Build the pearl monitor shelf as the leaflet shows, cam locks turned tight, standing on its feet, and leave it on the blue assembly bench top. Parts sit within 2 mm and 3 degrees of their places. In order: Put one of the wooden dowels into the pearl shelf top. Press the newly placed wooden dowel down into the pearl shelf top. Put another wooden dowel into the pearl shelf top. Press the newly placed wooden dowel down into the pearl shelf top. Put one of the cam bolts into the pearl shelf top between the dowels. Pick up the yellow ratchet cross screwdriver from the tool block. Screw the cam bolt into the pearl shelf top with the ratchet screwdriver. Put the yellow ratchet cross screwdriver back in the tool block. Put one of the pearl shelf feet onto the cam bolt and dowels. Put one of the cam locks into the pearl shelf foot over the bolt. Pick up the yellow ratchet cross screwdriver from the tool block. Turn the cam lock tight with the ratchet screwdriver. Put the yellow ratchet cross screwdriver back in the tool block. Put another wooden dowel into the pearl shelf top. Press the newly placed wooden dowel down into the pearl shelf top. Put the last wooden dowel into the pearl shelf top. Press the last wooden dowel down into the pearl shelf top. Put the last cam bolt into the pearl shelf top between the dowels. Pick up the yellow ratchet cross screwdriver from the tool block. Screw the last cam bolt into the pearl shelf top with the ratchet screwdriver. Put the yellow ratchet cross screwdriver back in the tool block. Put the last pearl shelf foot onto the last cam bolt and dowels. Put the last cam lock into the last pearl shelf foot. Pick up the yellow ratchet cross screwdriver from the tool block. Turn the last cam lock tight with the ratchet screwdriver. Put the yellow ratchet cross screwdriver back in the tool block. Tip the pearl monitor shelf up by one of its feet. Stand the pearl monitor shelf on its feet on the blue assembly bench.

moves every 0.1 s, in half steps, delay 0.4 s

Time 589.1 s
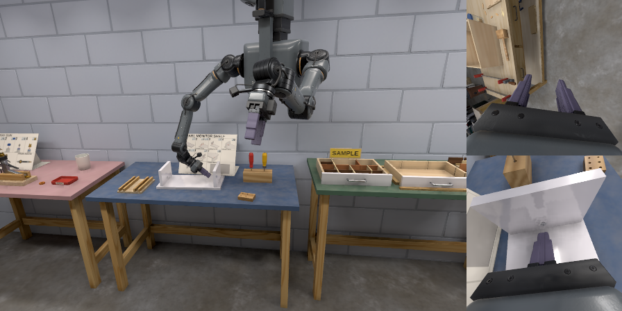C518 R456670663576564491488501401000e433551674 L510551439475586456536550578050e568540530

L482576587498516492500
L482576587498516492500
L482576587498516492500
L482576585497516490500
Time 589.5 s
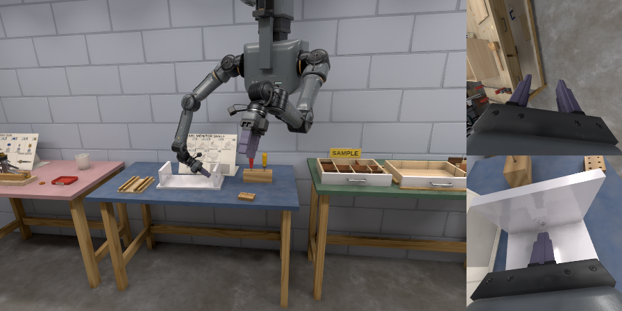C518 R456670663576564491488501401000e433551674 L506568459473586457547551572050e571558544

L484570580497514490500
L488564570497512490500
L491548553498510492500
L494530535499506496500
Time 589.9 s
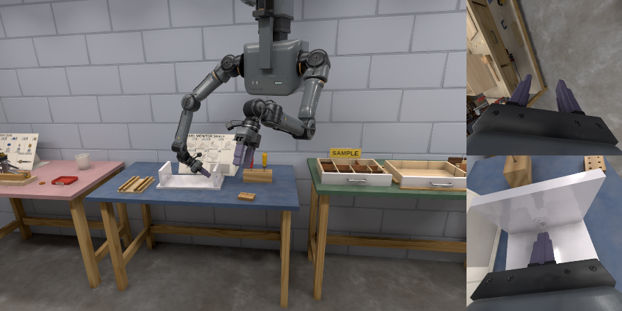C518 R456670663576564491488501401000e433551674 L502585478473587458559549564050e578570556

L497514518
hold
hold
hold
